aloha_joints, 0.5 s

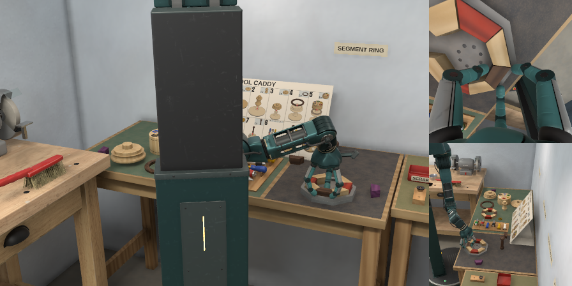R joints 92 12 97 36 -89 121, 129 -396 39, 0 -1 -100, -89 47 -1, 49, tips 0 -33 152, 28 16 152, -28 16 152. Torso joints 710. Base. Camera -1321 22 760, 94 -4 -35, -6 -100 -2
[1.611, 0.202, 1.699, 0.624, -1.552, 2.115, 0.33, 0.000, -0.033, 0.152, 0.028, 0.016, 0.152, -0.028, 0.016, 0.152, 0.710, 0.000, 0.000, 0.000]

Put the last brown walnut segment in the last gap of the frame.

[1.605, 0.149, 1.985, 0.718, -1.667, 1.977, 0.39, 0.000, -0.037, 0.152, 0.032, 0.019, 0.152, -0.032, 0.019, 0.152, 0.710, 0.000, 0.000, 0.000]
